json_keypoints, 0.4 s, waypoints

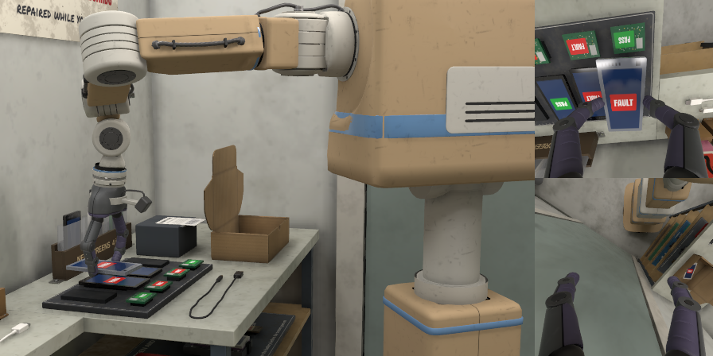R 333 -236 476, 0 0 -100, 0 100 0, 126, tips 0 -74 146, 0 74 147. L 211 593 77, 7 9 -99, -81 59 0, 54, tips 0 35 146, 0 -36 146. Base. Camera -994 628 398, 95 -27 -14, -28 -96 0
{"right": {"points": [332.9, -236.3, 595.7, 332.8, -309.3, 475.7, 332.9, -163.2, 475.7], "thumb": [0.0, -74.4, 146.1], "index": [0.0, 73.6, 146.7]}, "left": {"points": [202.7, 582.1, 196.0, 180.6, 614.4, 76.6, 240.8, 570.8, 76.8], "thumb": [0.0, 35.2, 145.7], "index": [0.0, -35.8, 146.2]}, "base": [0.0, 0.0, 0.000]}

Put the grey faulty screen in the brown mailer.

{"right": {"points": [333.9, -236.3, 595.5, 333.9, -309.1, 475.4, 333.9, -163.0, 475.6]}, "left": {"points": [266.9, 452.5, 205.9, 263.1, 484.9, 86.6, 292.7, 433.0, 86.5], "thumb": [0.0, 22.3, 143.6], "index": [0.0, -14.9, 142.0]}}
